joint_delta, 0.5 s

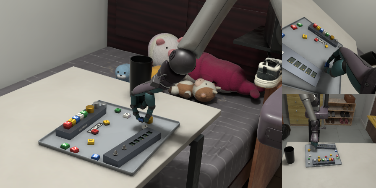R joints 25 53 33 116 38 -27 -55, 536 44 58, 0 1 -100, 100 4 0, 6, tips 15 31 125, 16 61 125, 6 44 71, -10 40 63, -21 40 57. Torso joints 812. Base. Camera -109 1058 675, 49 -77 -41, -83 -56 5

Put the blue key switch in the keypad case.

R394515532552595348575494t500503499i500498500m500500500r500500500l500500500
